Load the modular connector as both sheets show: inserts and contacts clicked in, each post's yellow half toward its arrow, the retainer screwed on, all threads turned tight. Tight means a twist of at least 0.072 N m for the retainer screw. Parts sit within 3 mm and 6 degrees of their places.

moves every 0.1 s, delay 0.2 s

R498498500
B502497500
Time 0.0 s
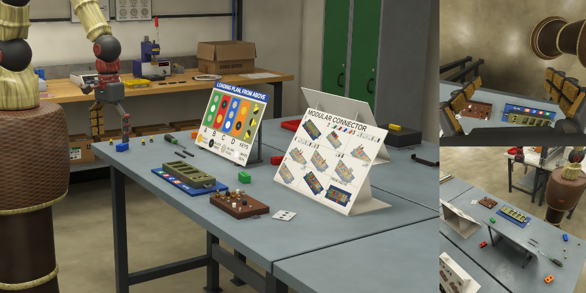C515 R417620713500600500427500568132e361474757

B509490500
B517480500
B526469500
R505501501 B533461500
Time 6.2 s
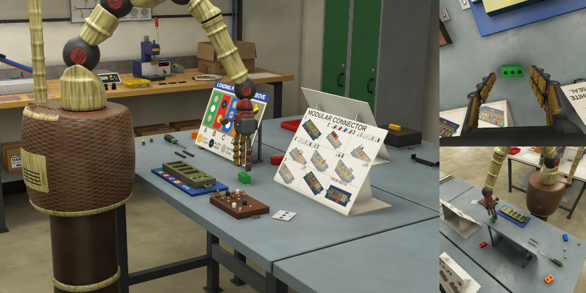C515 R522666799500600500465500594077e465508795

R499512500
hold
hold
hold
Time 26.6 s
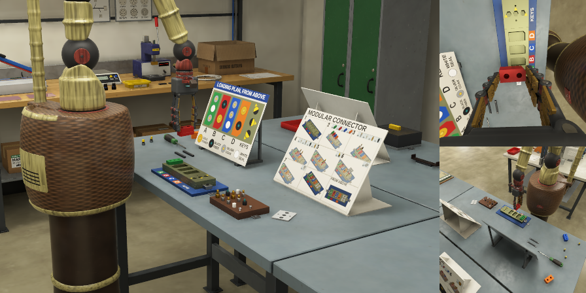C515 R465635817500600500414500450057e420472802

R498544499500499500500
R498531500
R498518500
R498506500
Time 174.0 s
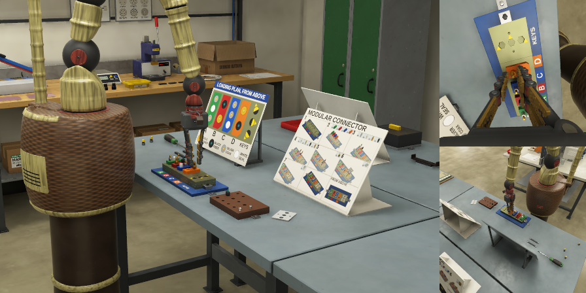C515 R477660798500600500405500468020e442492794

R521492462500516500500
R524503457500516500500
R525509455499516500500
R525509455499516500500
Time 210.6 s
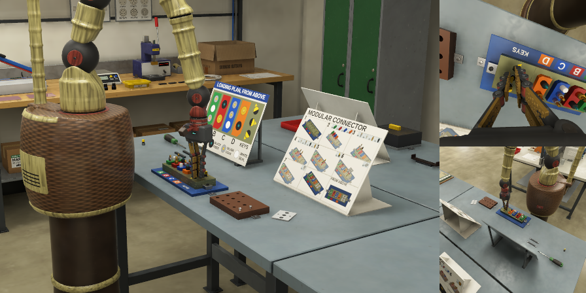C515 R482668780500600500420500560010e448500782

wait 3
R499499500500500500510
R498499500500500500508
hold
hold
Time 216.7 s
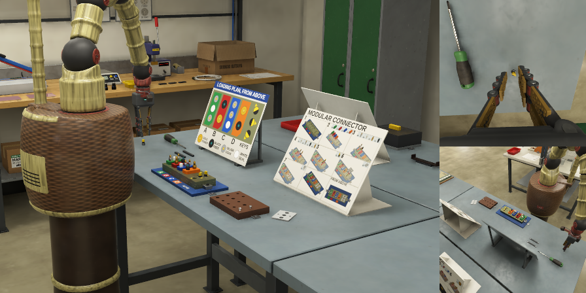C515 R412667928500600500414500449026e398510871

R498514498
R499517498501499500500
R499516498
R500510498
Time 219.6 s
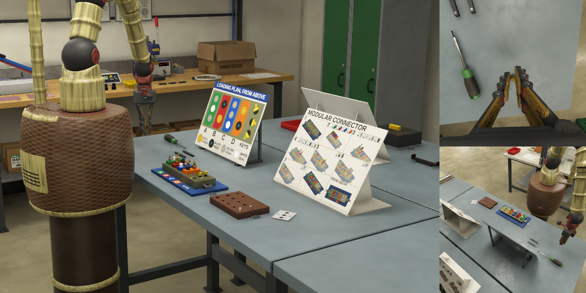C515 R416662916500600501408501461011e400503865

R522494446499514500500
R522494445499514500500
R522494445500514500500
R522494444499515499500
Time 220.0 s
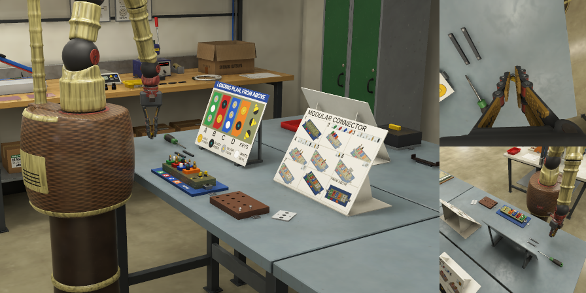C515 R426660894500600501402500479011e406497854

R522493444499515499500
R522493445499515499500
R522494445499515500500
R522494445499515500500
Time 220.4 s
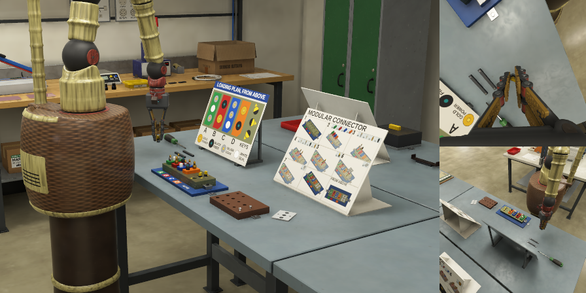C515 R435658872500600501400500500011e413491841

R523494445499516500500
R523494445499516499500
R522494445499515499500
R522494445498515499500
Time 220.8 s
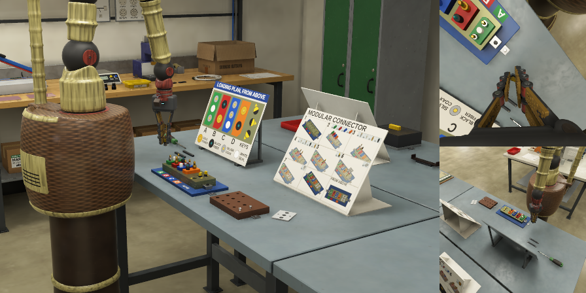C515 R445656850499600501403499522011e420487828

R522494445498515500500
R523494445499515500500
R523494445499515499500
R522494445498515499500
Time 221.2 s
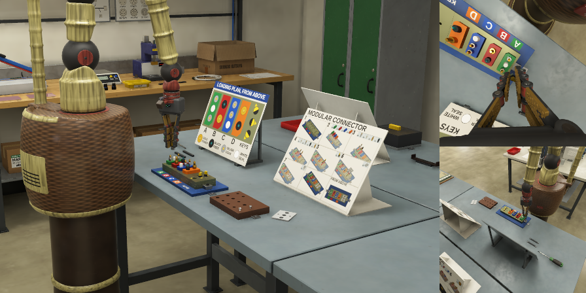C515 R454654828499600501409499543011e425485814

R522494445498514500500
R522494445498514500500
R523493446498514499500
R522494446498513499500
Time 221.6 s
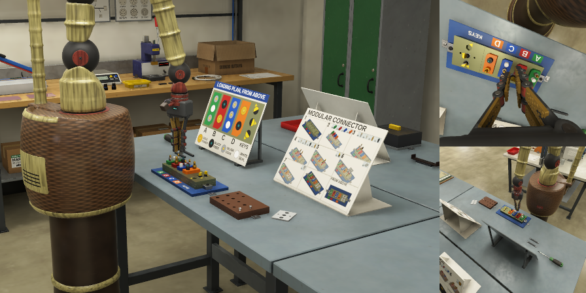C515 R464652805499600501420499560011e429484799

R522498446499513500500
R521504450499514500500
R514520465498512500500
R507533483498509499500
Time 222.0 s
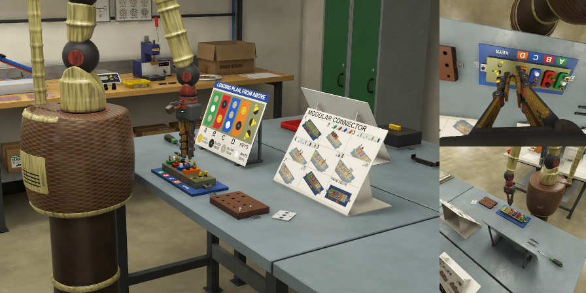C515 R473651783500600502434499575011e433484786

R501532496498506499500
R500521500499503499500
hold
R498502500
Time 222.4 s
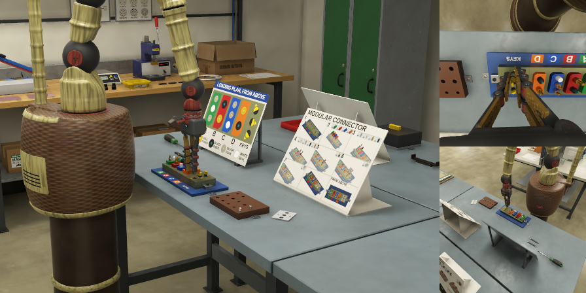C515 R477662776500600500443500582011e442493780

hold
hold
hold
hold
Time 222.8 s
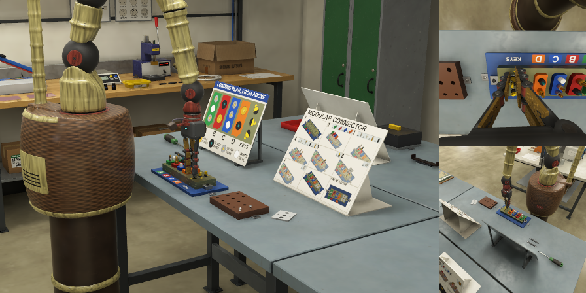C515 R476664776500600500443500582011e444495780

hold
R498499501
hold
hold
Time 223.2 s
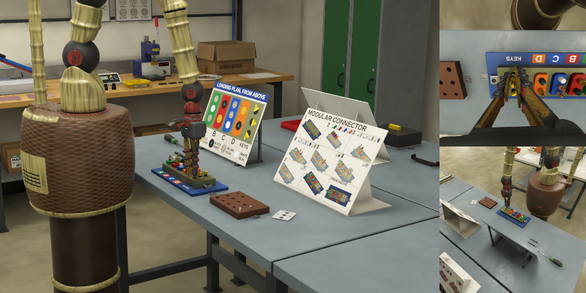C515 R477664777500600500443500582011e444495780

R498498500
hold
R499499500
R499501500
R499503500
R498504500
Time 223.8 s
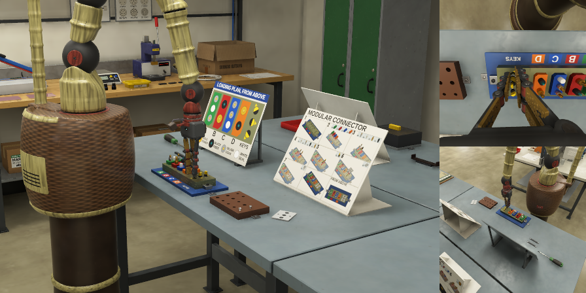C515 R476664777500600500443500582011e444495780

R498504500
R499504500
R499504499
R499504500
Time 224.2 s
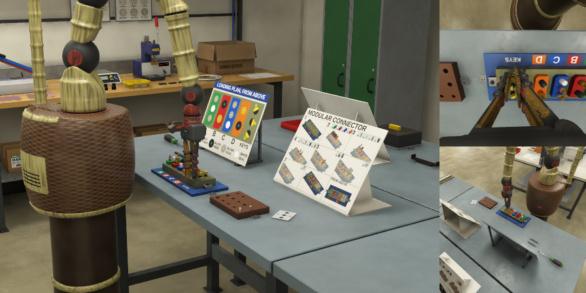C515 R476666777500600500443500582011e445497780

R499503500
R499504500
R499498500
hold
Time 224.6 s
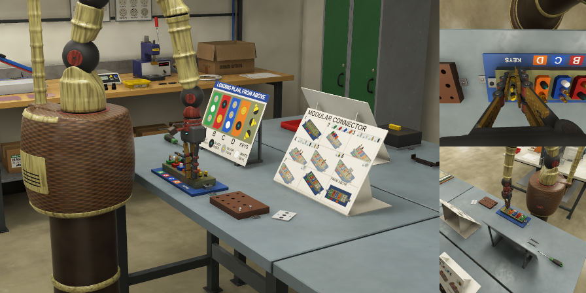C515 R476668777500600500443500582011e446498780

R499499500
hold
hold
hold
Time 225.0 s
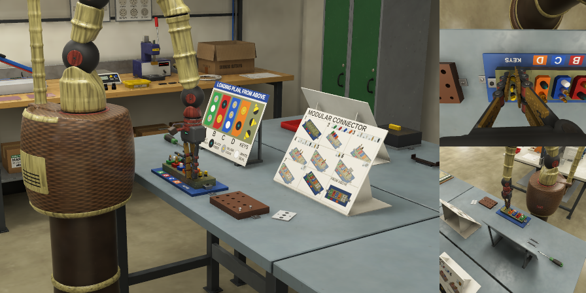C515 R476668777500600500443500582011e446498780

R499499499500501500510
R499499499500501500507
hold
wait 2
R498498500
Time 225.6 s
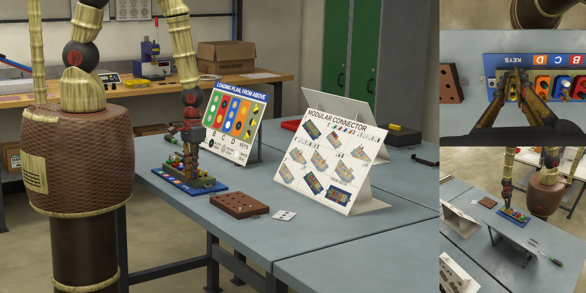C515 R476668777500600500444500583011e447498780

hold
hold
hold
hold
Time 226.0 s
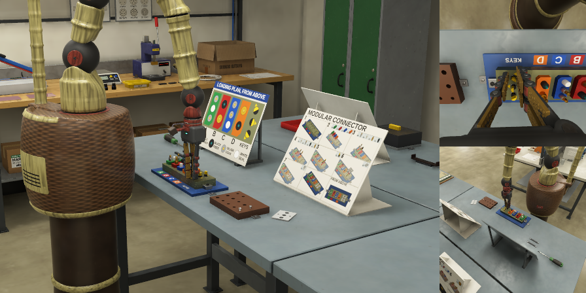C515 R476668777500600500444500583018e446498780

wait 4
R498495500
R498492500
R499489500
R499485499500500500540
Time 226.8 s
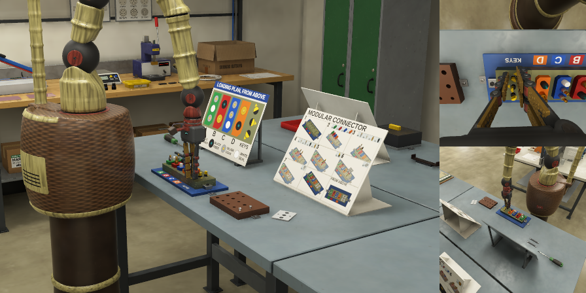C515 R476668777500600500444500583018e446498780

R500476498500503500540
R504470495500506500540
R516474485500512500540
R528484474500516500540
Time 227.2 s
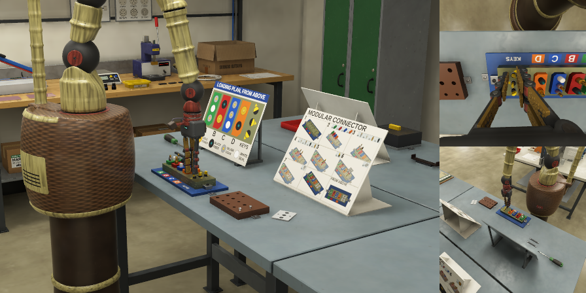C515 R476662776500600500445500584018e442493780

R537497467500517500540
R540504464500516500540
R539508464500516500540
R538507464499516500540
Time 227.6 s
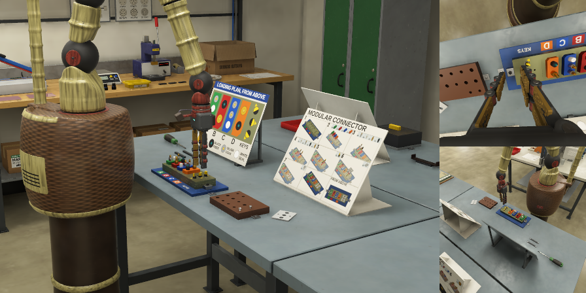C515 R487655767500600500463500593038e442491775

R538507465499517500532
R539507465499517499500
R539507464499517499500
R538507464499517499500
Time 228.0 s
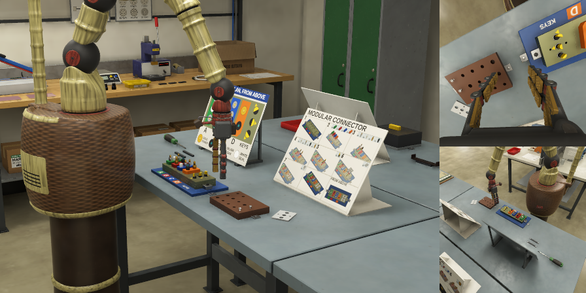C515 R504659753499600501485499599074e451500767

R539507464499517499500
R539508465499517499500
R539507464499516499500
R538507465499515499500
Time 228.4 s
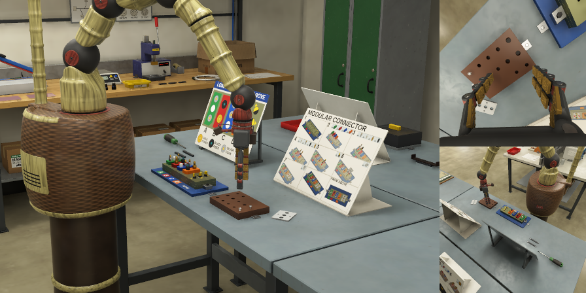C515 R521663738499600500510500599088e459510759

R538507464499515499500
R538507465499514499500
R535506468499512498500
R530505473499509498500
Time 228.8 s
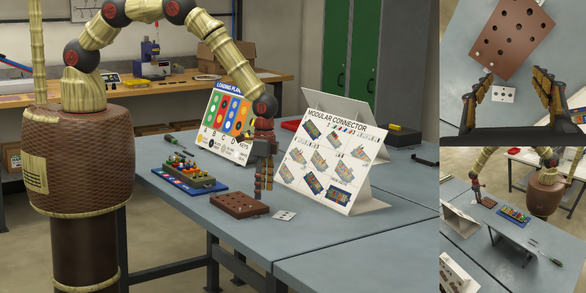C515 R537666723499600500532500595088e467524751

R521503480500506499500
R512500488500504499500
R504499495
hold
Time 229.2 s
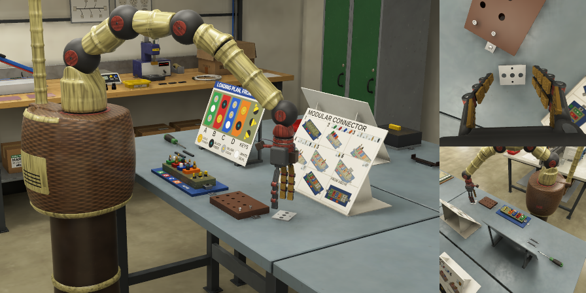C515 R551669712499600501545500589088e472538746

hold
hold
hold
R500503500
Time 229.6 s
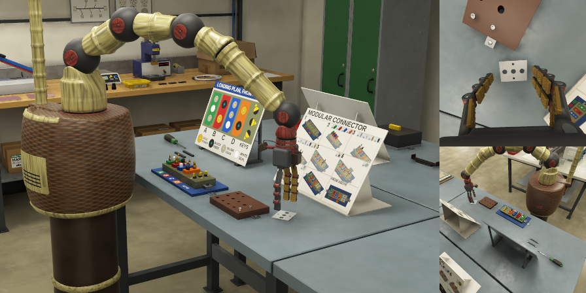C515 R552669711500600500547500588088e473539745

R501507500
R500513501500499500500
R500516500
R498515500
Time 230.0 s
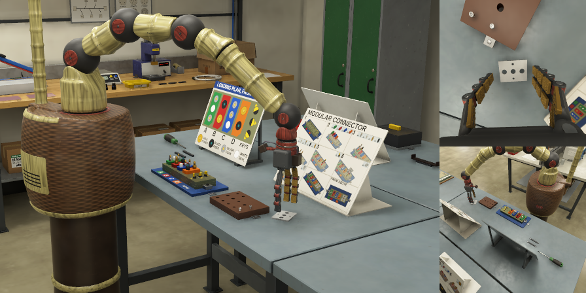C515 R552671711500600500547500588088e473541745

R498510500
R498504500
hold
hold
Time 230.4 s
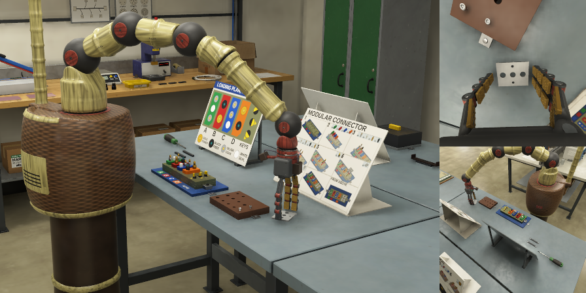C515 R553678711500600500546500589088e474546745

R499497500500500500472
R499498500
hold
hold
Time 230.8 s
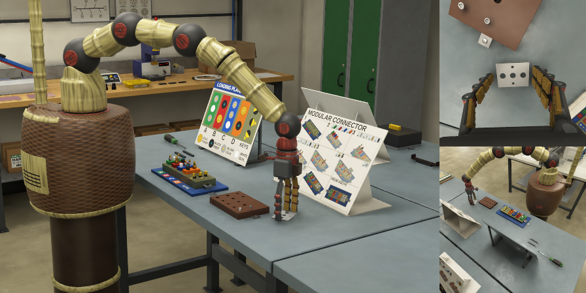C515 R553678711500600500546500589088e474546745

R498498501
hold
hold
hold
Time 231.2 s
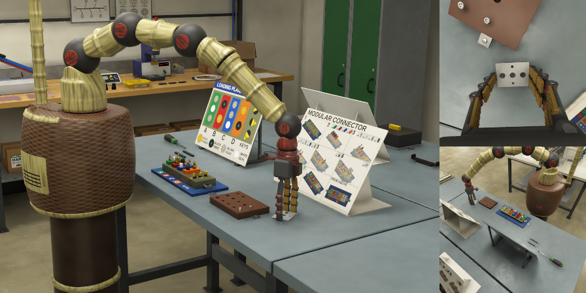C515 R553678711500600500546500589072e474547745

hold
hold
R498496500
R498493500
